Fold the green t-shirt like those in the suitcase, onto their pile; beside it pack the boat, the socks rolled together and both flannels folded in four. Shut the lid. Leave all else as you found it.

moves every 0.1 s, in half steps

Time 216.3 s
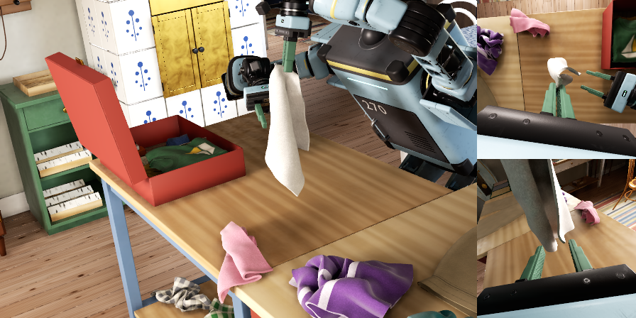C523 R502653671516544412402500482045e477658789 L510613652479596484475511596004e581589620

R502512476
R504512476
R504512476
R504510478
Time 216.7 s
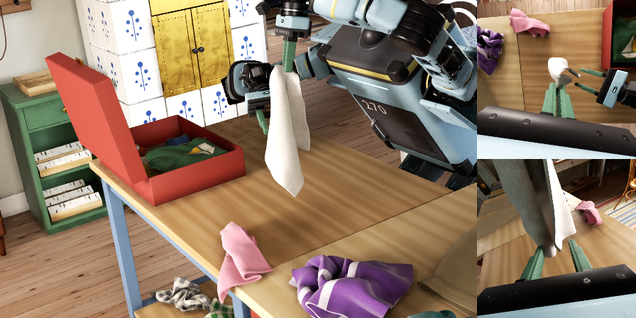C523 R502656665516544412402500482045e477660784 L510613652479596484475511596004e581589620

R502506488
R502502496
hold
hold
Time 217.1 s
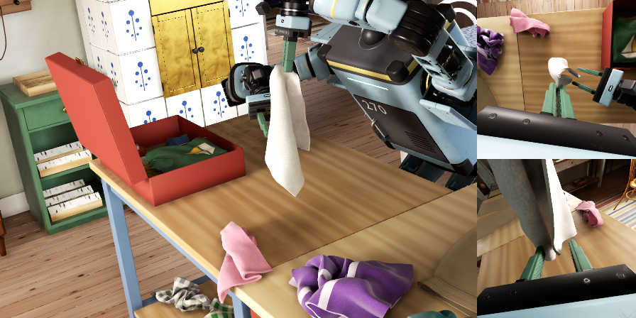C523 R503657664516544412402500482045e477660783 L510613652479596484475511596004e581589620

hold
R500500500500502500460
R500500500500502500460
R500500500500500500460
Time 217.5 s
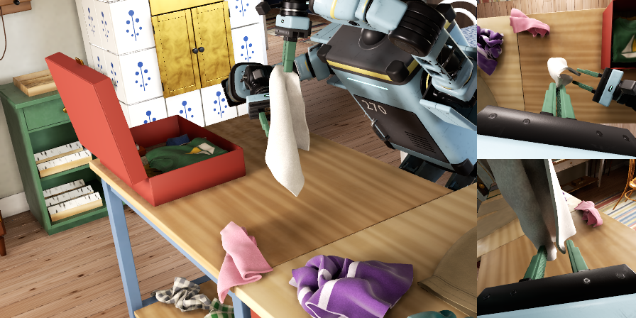C523 R503657664515544411401500483029e477660782 L510613652479596484475511596004e581589620

R500500500500500500471
hold
hold
hold
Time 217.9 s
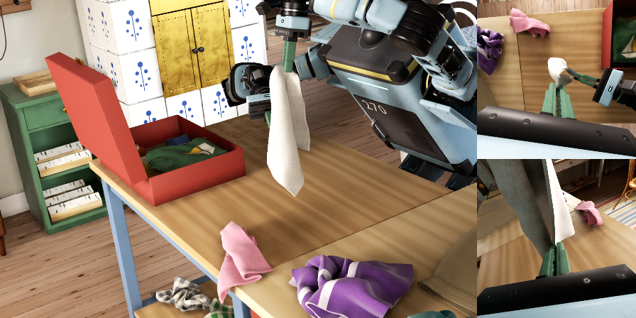C523 R503657664515544411401500483003e477660782 L510613652479596484475511596004e581589620

hold
hold
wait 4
R496498506504498502500 L500502498500504500500
R492496512506496504500 L502506496500512500500
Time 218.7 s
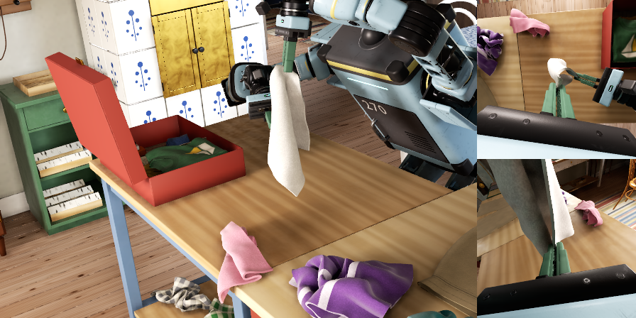C523 R503657664515544412401500483003e477660783 L510613652479596484475511596004e581589620

R490494516508496506500 L502508496500516500500
R492492516510496506500 L502508496500518502500
R490490518512496508500 L502510496500520502500
R490490518512496508500 L504510494500522502500
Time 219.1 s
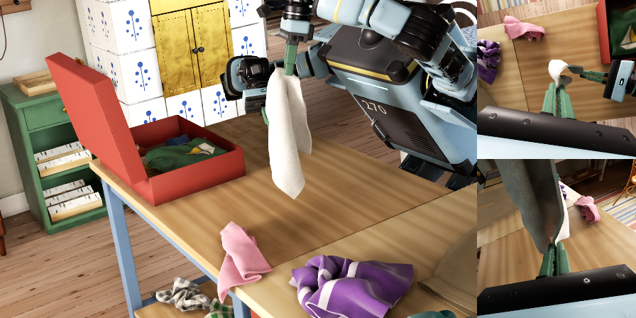C523 R500655668516552416402497480003e476655784 L511615651476596487489511599004e583592617

R490488518512496508500 L504512494498524502500
R490486518514496508500e496464500 L504512494498526502500
R490484520516494510500 L504512494500528502500
R490484520516494510500 L504512494500530502500
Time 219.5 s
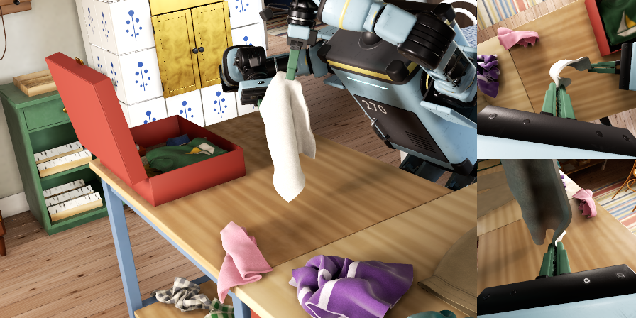C523 R498652672515561422403493476003e475648784 L512617650472596491508512599004e585595612

R490482518516494510500 L504514494500530500500
R490480518516494510500 L504514494500530502500
R490478518516494510500 L504516492500532502500e514516482
R492478516516494510500 L504514492498532502500
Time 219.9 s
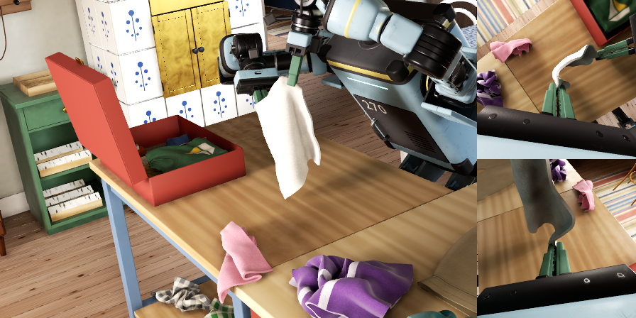C523 R496648676513571431405489470003e475641783 L512621648469595498531512594004e587600608

R494478514518494510500 L506514492498532502500
R494478514518492510500 L504516494500532502500
R492478512516492512500 L504516492500532502500
R494476510516494512500 L504514494500530502500
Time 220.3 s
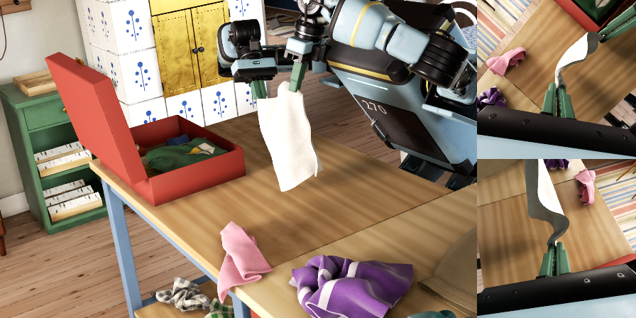C523 R494643679511580441408486464003e475634779 L513624646468595504552514584004e589604604

R496476510516496510500 L504512494500530502500
R496476510516494510500 L504514494498530502500
R494478508516494510500 L504514494498528502500
R496476506514494508500 L504512494500526502500
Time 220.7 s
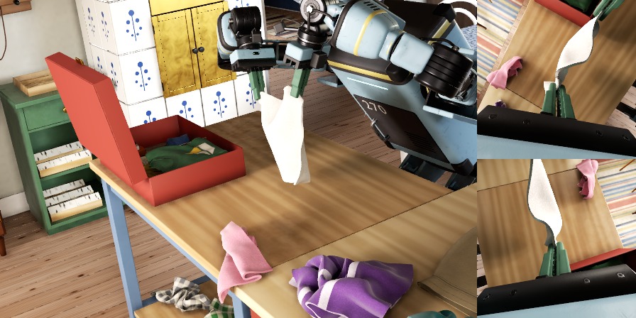C523 R493638681507587451411484458003e476627774 L514627645468594510569516571004e590609601

R498476504512496508500 L504510494500526502500
R500478502512496508500 L504510494500524502500e510510492
R500480502512496508500e510468484 L502510496500522502500
R500480502510496506500 L502508496500520502500
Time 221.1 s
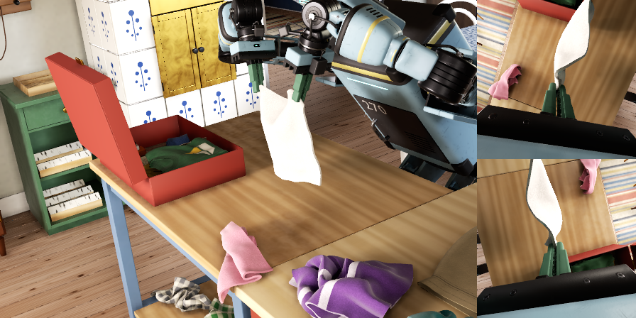C523 R493634681504591459413483454003e478620770 L515629644469594515579517559004e592612600

R500482502508496506500 L502508496498516500500
R500486500508496506500 L502506496498514500500
R500492500
L500502500
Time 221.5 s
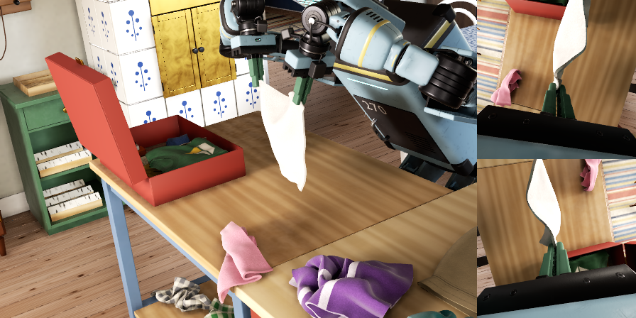C523 R493630682501594465415482451003e480616767 L515630643470594518585518549004e592614599

L500500500500502500500
hold
L500500500
hold
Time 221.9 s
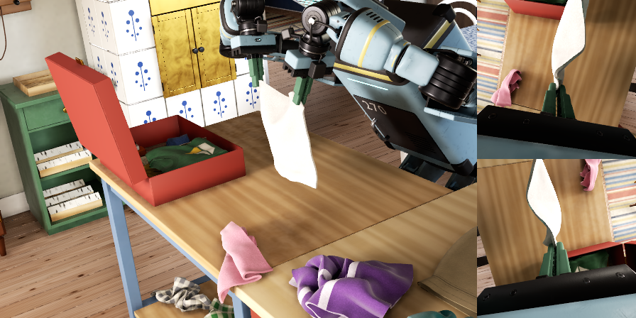C523 R493631682501594465415482451003e480616767 L515630643470594518585518549004e592614599

hold
hold
hold
hold
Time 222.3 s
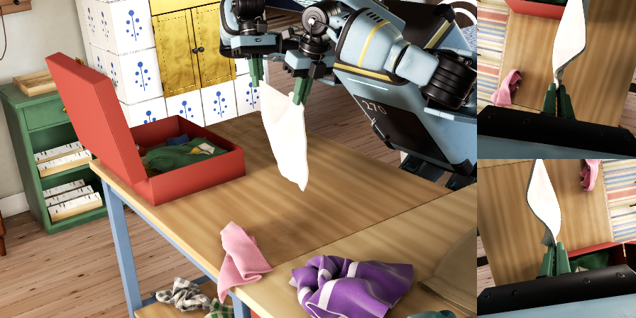C523 R493631682501594465415482451003e480616767 L515630643470594518585518549004e592614599

hold
hold
hold
hold
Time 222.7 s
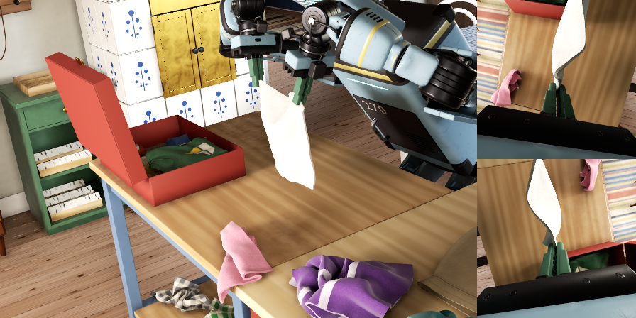C523 R493631682501594465415482451003e480617767 L515630643470594518585518549004e592614599

hold
hold
hold
hold
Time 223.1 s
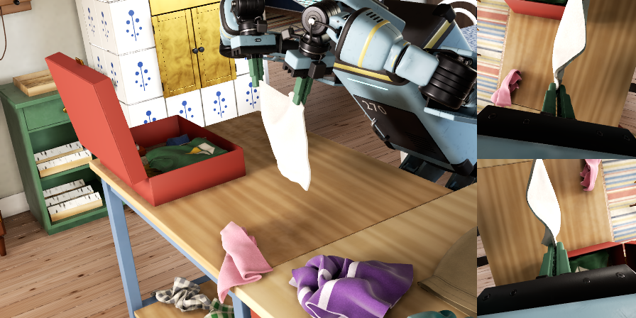C523 R493631682501594465415482451003e480617767 L515630643470594518585518549004e592614599

hold
hold
hold
hold
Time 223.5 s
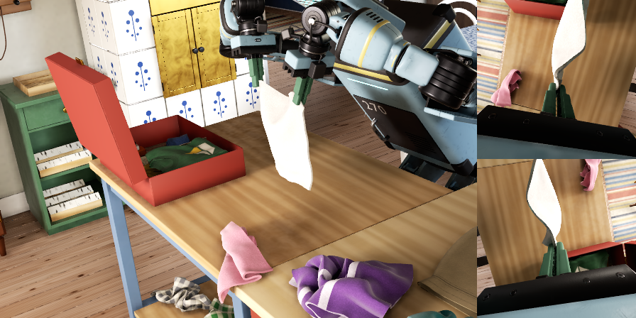C523 R493631682501594465415482451003e480617767 L515630643470594518585518549004e592614599

hold
hold
hold
hold
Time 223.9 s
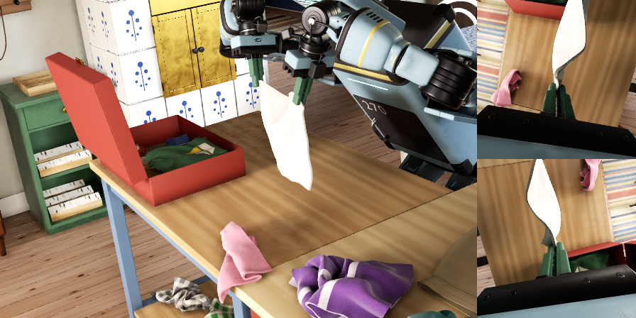C523 R493631682501594465415482451003e480617767 L515630643470594518585518549004e592614599

hold
hold
hold
hold
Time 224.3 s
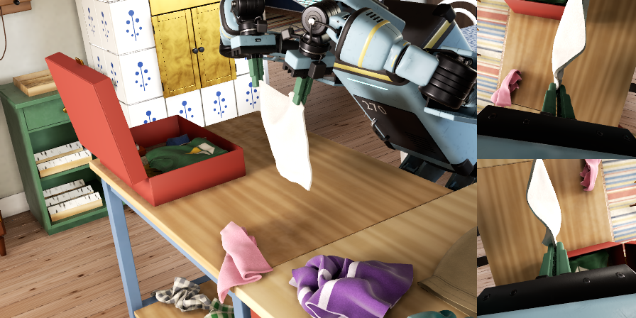C523 R493631682501594465415482451003e480617767 L515630643470594518585518549004e592614599

hold
hold
R500510500500500498500 L502508498
R498520502502500496500 L502516498502500498500
R496528502 L500524496502500496500
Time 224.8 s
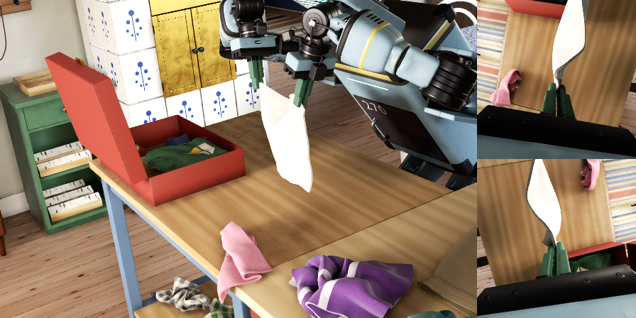C523 R493633682502594465414484451003e479618768 L515632643471594519585517549004e592615598

R496532502502500496500 L500530496502500496500
R498536502502500496500 L500536496504500496500
R496540502504500496500 L500538496504500494500
R494542500504500494500 L500542496504502494500
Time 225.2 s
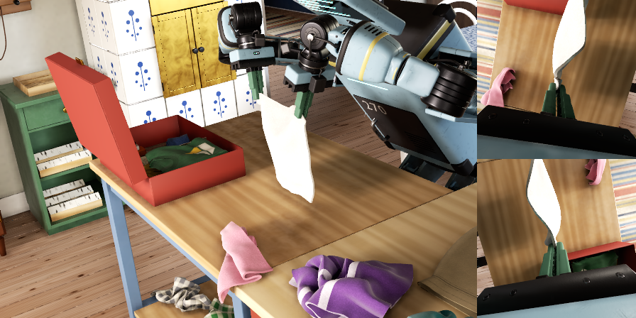C523 R492640682505594467414487451003e478623769 L515639642474594521586513550004e592619597

R492544498504498494500 L496544496502502494500e500514496
R486544494504498494500 L488546492504500492500
R478544490504500492500e496520500 L480544486504500492500
R472546484504500492500 L474546482504500494500
